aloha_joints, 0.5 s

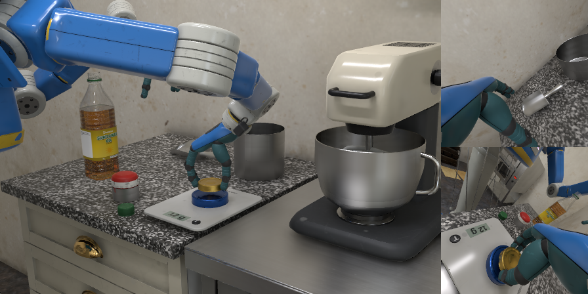R joints 35 79 -53 98 120 -68 -92, 439 -315 63, 0 0 -100, -26 97 0, 51, tips 15 12 125, 21 77 125, 4 79 125. L joints 49 9 -26 97 10 -104 41, 615 3 207, 0 0 -100, -100 0 0, 96, tips 15 12 123, 21 -106 124, 4 -106 125. Torso joints 728. Camera -417 -1071 466, 74 62 -27, 64 -77 -2
[0.853, 0.160, -0.457, 1.697, 0.175, -1.813, 0.709, 1.00, 0.015, 0.012, 0.123, 0.021, -0.106, 0.124, 0.004, -0.106, 0.125, 0.612, 1.379, -0.930, 1.719, 2.093, -1.189, -1.609, 0.53, 0.015, 0.012, 0.125, 0.021, 0.077, 0.125, 0.004, 0.079, 0.125, 0.728]

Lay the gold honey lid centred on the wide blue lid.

[0.853, 0.160, -0.457, 1.697, 0.175, -1.812, 0.709, 1.00, 0.015, 0.012, 0.123, 0.021, -0.106, 0.124, 0.004, -0.106, 0.125, 0.606, 1.369, -0.933, 1.712, 2.082, -1.181, -1.613, 0.38, 0.016, 0.028, 0.123, 0.020, 0.069, 0.124, 0.004, 0.074, 0.124, 0.728]
